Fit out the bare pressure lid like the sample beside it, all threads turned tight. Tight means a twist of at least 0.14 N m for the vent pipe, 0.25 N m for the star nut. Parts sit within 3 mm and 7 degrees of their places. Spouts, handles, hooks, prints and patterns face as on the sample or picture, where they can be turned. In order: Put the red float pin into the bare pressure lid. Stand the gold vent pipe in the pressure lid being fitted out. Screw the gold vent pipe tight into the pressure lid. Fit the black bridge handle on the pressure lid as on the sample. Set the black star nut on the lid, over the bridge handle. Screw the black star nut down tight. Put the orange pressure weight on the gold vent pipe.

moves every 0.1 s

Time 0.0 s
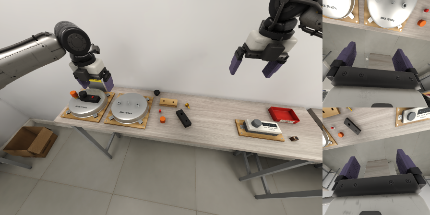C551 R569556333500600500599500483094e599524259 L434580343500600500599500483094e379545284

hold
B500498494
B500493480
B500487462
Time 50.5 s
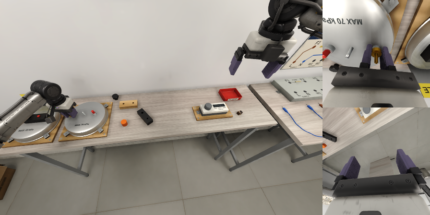C552 R572561333500600500599500484094e602528258 L380635342500600500400500503024e363592263

L500500500500499500510
L500500500500500500508
hold
hold
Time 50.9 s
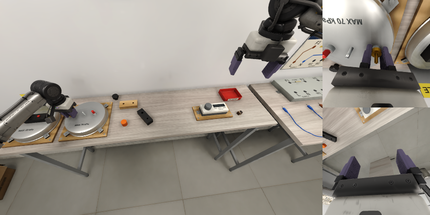C552 R572561333500600500599500484094e602528258 L380635342500600500400500503024e363592263

hold
hold
hold
hold
L500500500500497500500
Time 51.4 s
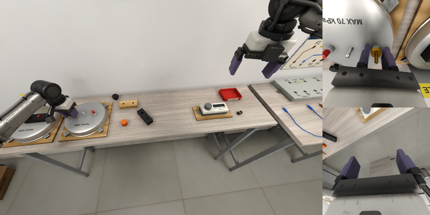C552 R572561333500600500599500484094e603528258 L380635342500600500400500503032e363592263

L500500500500486500500
L500500500500472500500
L500500500500457500500
L500500500500447500500
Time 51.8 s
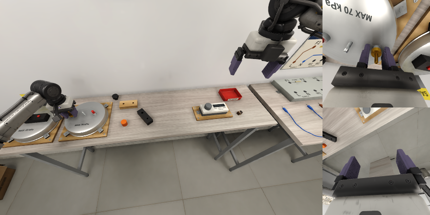C552 R572561333500600500599500484094e603528258 L380635342500600500405500468032e363592263

L500500500500443500500
L500500500500442500500e500501500
L500500500500441500500
L500500500500441500500
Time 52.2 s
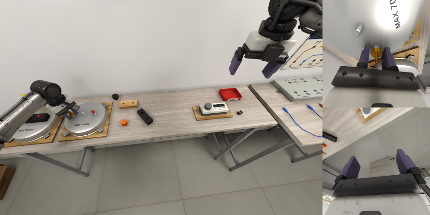C552 R572561333500600500599500484094e602528258 L380635342500600500459500409032e363593263

L500500500500441500500
L500500500500441500500
L500500500500441500500
L500500500500441500500e500500500
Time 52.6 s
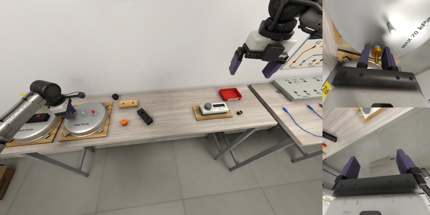C552 R572561333500600500599500484094e602528258 L380634342500600500539500408032e363595262

L501500500500442500500
L500499500500442500500
L500500500500441500500
L500500500500441500500
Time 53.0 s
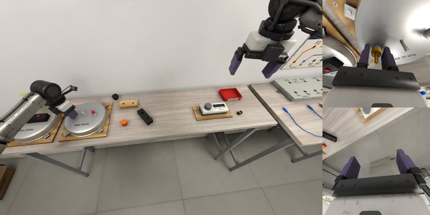C552 R572561333500600500599500484094e602528258 L380634342500600500590500457032e363595262

L500500500500441500500
L500500500500441499500
L500500500500441499500e500501500
L500500500500442500500
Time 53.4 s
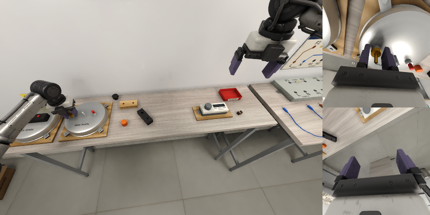C552 R572561333500600500599500484094e602528258 L381635342500600500588500547032e364597263

L500499500500442500500
L500500500500441500500
L500500500500441500500
L500501500500443500500
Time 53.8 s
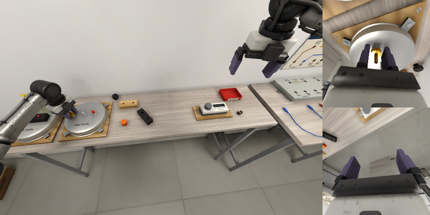C552 R572561333500600500599500484094e602528258 L380634342500600500534500594032e365599263

L500500500500451500500
L500500500500461500500
L500500500500477500500
hold
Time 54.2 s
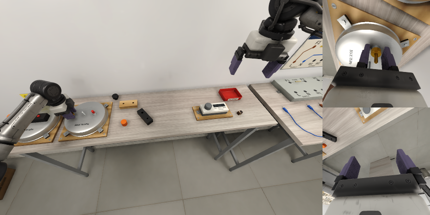C552 R572561333500600500599500484094e602528258 L380634342500600500470500595032e365600263

hold
L500500500500500500493
hold
hold
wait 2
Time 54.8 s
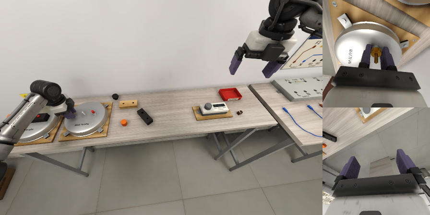C552 R572561333500600500599500484094e602528258 L380634342500600500469500595025e365600263

L500500500500500500493
hold
L500500500500500500493
L500500500500503500500
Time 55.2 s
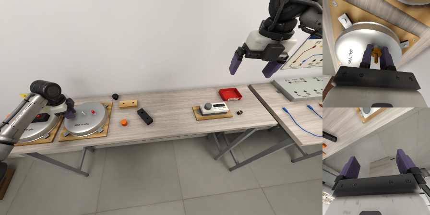C552 R572561333500600500599500484094e602528258 L380634342500600500469500595024e365600263

L500500500500513500500
L500500500500526500500
L500500500500541500500e497493499
L500500500500550500500
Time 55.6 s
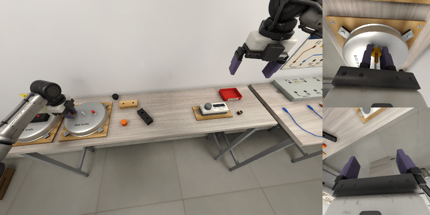C552 R572561333500600500599500484094e602528258 L380634342500600500502500600024e365599263

L500500500500554500500
L500500500500555500500
L500500500500556500500
L500500500500556500500
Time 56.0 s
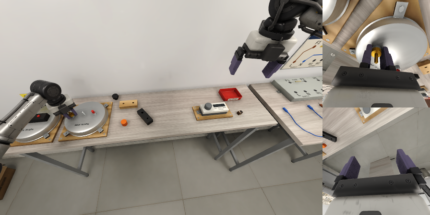C552 R572561333500600500599500484094e602528258 L380634342500600500578500563024e364597263

L500500500500556500500
L500500500500556500500
L500500500500556500500
L500500501500555500500
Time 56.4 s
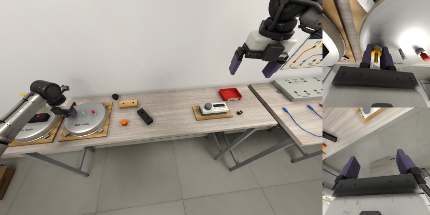C552 R572561333500600500599500484094e602528258 L380634342500600500599500489024e364596263

L500500501500555500500
L500500500500555500500e498493500
L500500500500556500500
L500500500500556500500
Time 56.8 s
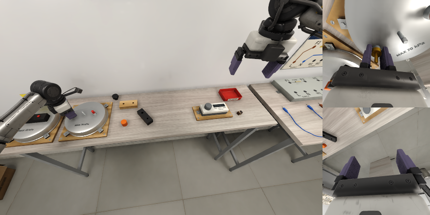C552 R572561333500600500599500484094e602528258 L380635342500600500563500422024e363594262

L500500500500556500500
L501500500500555500500
L501500500500556500500
L501500500500556500500
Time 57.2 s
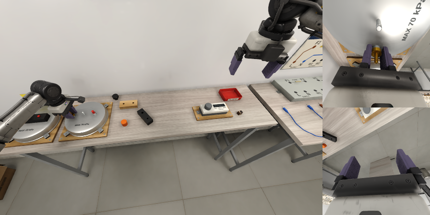C552 R572561333500600500599500484094e603528258 L380635342500600500489500401024e363594262

L500500500500555500500
L500500500500555500500
L500500500500556500500
L501500500500555500500
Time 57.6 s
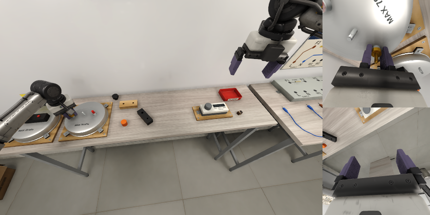C552 R572561333500600500599500484094e602528258 L380635342500600500423500437024e363593263

L500500500500549500500
L500500500500542500504
L500500500500533500500e499495501
L500500500500526500500
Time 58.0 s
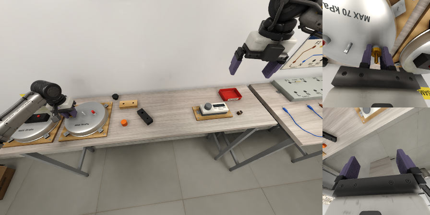C552 R572561333500600500599500484094e602528258 L380635342500600500401500485024e363592263

L500500500500520500500
L500500500500515500500
L500500500500509500500
hold
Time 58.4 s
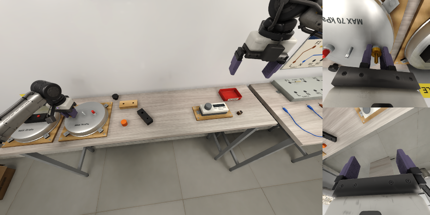C552 R572561333500600500599500484094e602528258 L380635342500600500400500502024e362591263

hold
L500500500500501500511
hold
hold
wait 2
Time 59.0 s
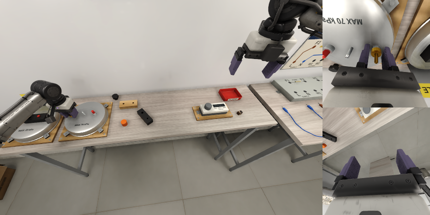C552 R572561333500600500599500484094e602528258 L380635342500600500400500503035e362591263

hold
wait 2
L500491500
L501481500
L507468501500498500500
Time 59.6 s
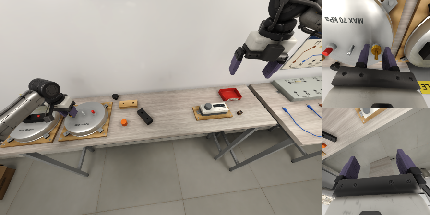C552 R572561333500600500599500484094e602528258 L380632342500600500400500503035e362590263

L516463501500496500520
L532472502500493500500
L547488503500490500500
L558503504500488500500
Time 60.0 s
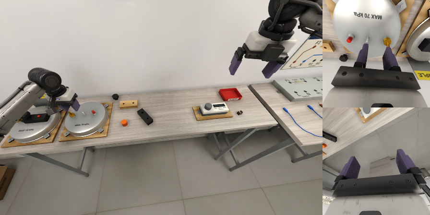C552 R572561333500600500599500484094e603528258 L389620343500600500400500496039e365589267

L562509504500487500500
L563513504500486500500
L563513504500486499500
L564514504500486499500e531512525
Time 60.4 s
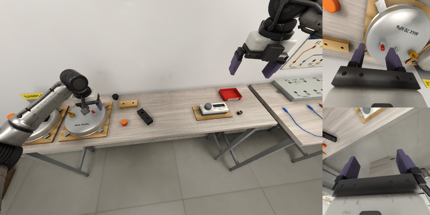C552 R572561333500600500599500484094e602528258 L418625345500600500403500475055e376595277

L564514504500486500500
L563513504500486500500
L563512504500486500500
L563513504500487500500
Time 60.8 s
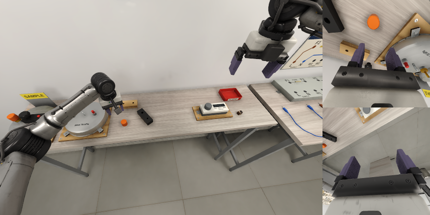C552 R572561333500600500599500484094e602528258 L444630346500600500410500456055e391600287

L563513504500487500500
L559512504500487499500
L553510504500488499500
L540508503500491500500
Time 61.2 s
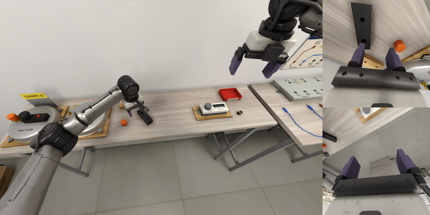C552 R572561333500600500599500484094e602528258 L465634348500600500418500442055e409604294

L529506502500494500500
L516504501
L508502500500498500500
hold
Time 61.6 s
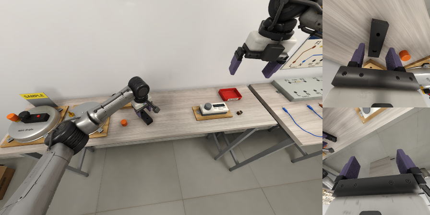C552 R572561333500600500599500484094e602528258 L476637349500600500423500436055e416605296

L501500500
hold
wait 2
L500507500
L500515500
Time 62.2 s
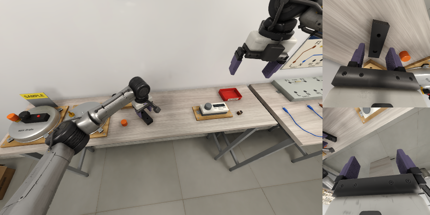C552 R572561333500600500599500484094e602528258 L477637349500600500424500435055e416606296

L500522499
L500523500501500500500
L500519500
L500513500
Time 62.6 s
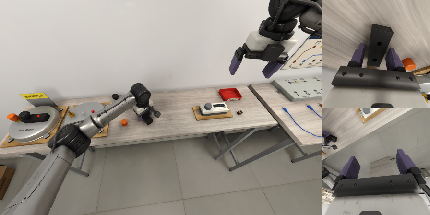C552 R572561333500600500599500484094e602528258 L477646349500600500424500435055e417609294

L500506500
hold
L500500500
L500500500500500500494
hold
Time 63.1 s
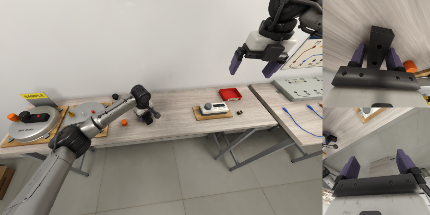C552 R572561333500600500599500484094e602528258 L477648349500600501424500435055e417610294

hold
hold
L500500500500500500494
hold
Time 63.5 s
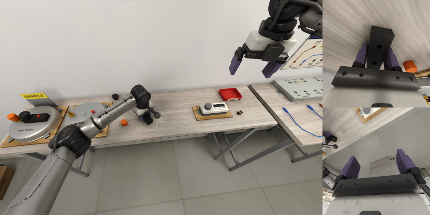C552 R572561333500600500599500484094e602528258 L477648349500600501424500435043e417610294

L500500500500500500494
hold
L500500500500500500494
hold
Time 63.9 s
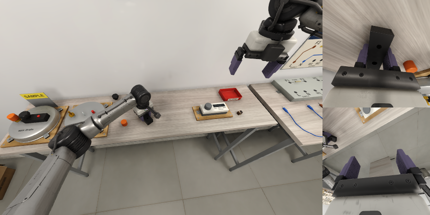C552 R572561333500600500599500484094e602528258 L477648349500600501424500435038e417610294

L500500500500500500494
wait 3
L499492500500499500500
L498485500500496500500
L492482500500487500500
L485486500500477500500
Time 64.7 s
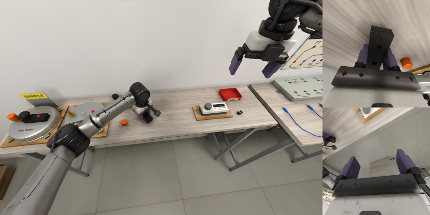C552 R572561333500600500599500484094e602528258 L476643349500600501429500430037e416609294

L477489499500466500500
L473490498500458500500
L471489499500454499500e476494494
L471489499499452499500e476491495
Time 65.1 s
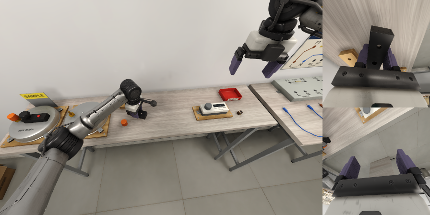C552 R572561333500600500599500484094e602528258 L466639348500600501476501403037e408609292

L470489499499452500500e474487495
L471490498499452500500e477490494
L471489498500453500500e477490493
L471489499500453500500e477489492
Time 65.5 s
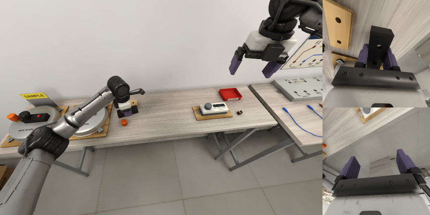C552 R572561333500600500599500484094e602528258 L454634347500600500542500409037e398604289

L470490499500452500500e478490492
L470489499500452500500e480493491
L471490499500453500500e480490491
L471490499500453500500e480490490
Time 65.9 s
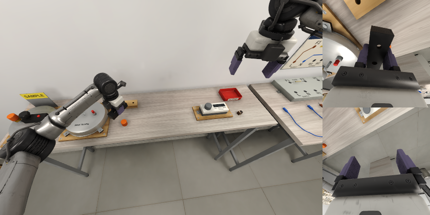C552 R572561333500600500599500484094e602528258 L441630347500600501590500456037e389600286

L470489499500452499500e482493490
L470489498500452499500e484497490
L471489498499453500500e482489490
L471490498499453500500e482487490
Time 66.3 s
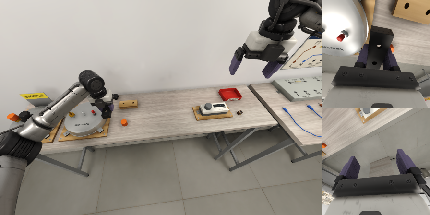C552 R572561333500600500599500484094e602528258 L429626346500600500598500521037e382597282

L470489499500452500500
L470489499500452500500
L471489499500452500500
L471490499500453500500
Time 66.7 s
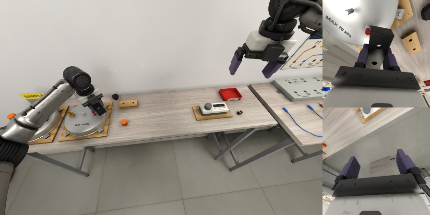C552 R572561333500600500599500484094e602528258 L418622346500600500569500572037e376595277

L471490499500454500500
L472491499500456500500
L477497499500462500500e490496491
L482505499500470500500
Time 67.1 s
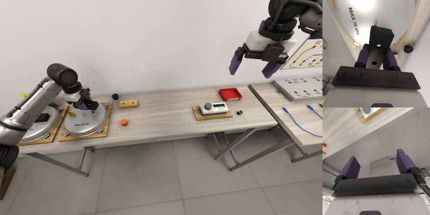C552 R572561333500600500599500484094e602528258 L406618345500600500506500600037e372593274

L489513499500481500500
L495518499500491500500
L499515500500497500500
L500509500
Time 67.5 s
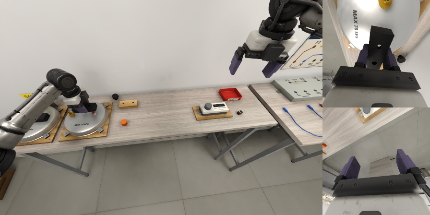C552 R572561333500600500599500484094e602528258 L403624345500600500488500599037e371595272

hold
L500501500
hold
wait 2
L500501500
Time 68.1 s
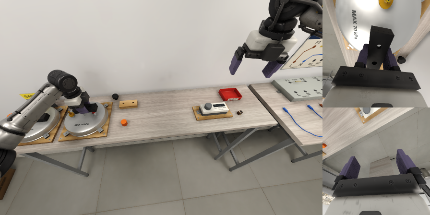C552 R572561333500600500599500484094e602528258 L403625345500600501488499599037e371595272

L500504500500500499500
L500506500
L500506500500499499500
L500505500
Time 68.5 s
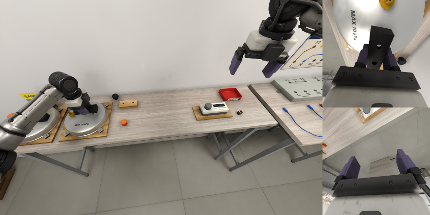C552 R572561333500600500599500484094e602528258 L403627345501600500488500599037e370596271

L500505500
L500506500
L500506500
L500506500
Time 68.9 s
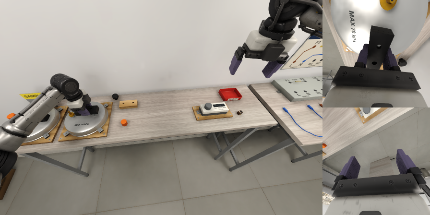C552 R572561333500600500599500484094e602528258 L403629345502600500487500599037e370597271

L500506500
L500506500
L500506500
L500506500
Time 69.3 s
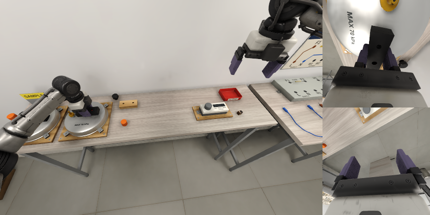C552 R572561333500600500599500484094e602528258 L403632345502600501487500599037e371598270

L500505500499501499500
L501505500
L501506500
L500506500
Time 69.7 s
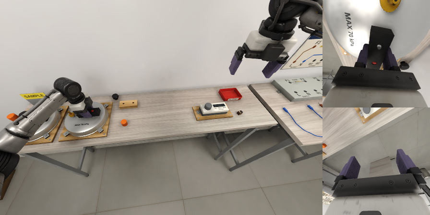C552 R572561333500600500599500484094e602528258 L403634345502600500488501599037e371599270

L500506500
L500505500
hold
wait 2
L500500500500500500500
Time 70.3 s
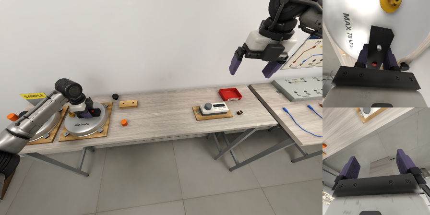C552 R572561333500600500599500484094e602528258 L403635345501600500488500599037e371599270

hold
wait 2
L500500500500500500511
hold
hold
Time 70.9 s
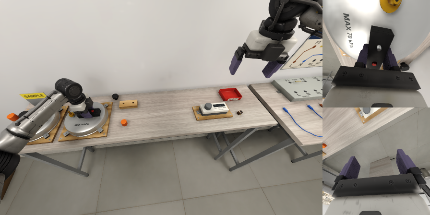C552 R572561333500600500599500484094e602528258 L403635345501600500488500599037e371599270

hold
hold
hold
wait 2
L500493499499500499500
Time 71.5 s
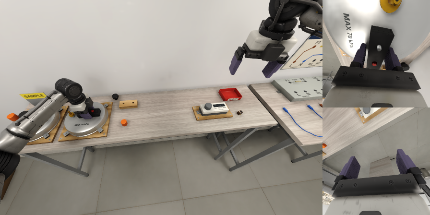C552 R572561333500600500599500484094e602528258 L403635345501600500488500599048e371599270

L501484500500501498500
L502471504501504499500
L503465508502509500510
L508472517505517501500
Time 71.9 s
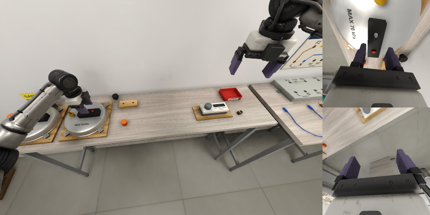C552 R572561333500600500599500484094e602528258 L404623347503600501497499600049e372596272

L513486525507526502500
L519502532509535504500
L522511537510541506500
L523517540511544508500
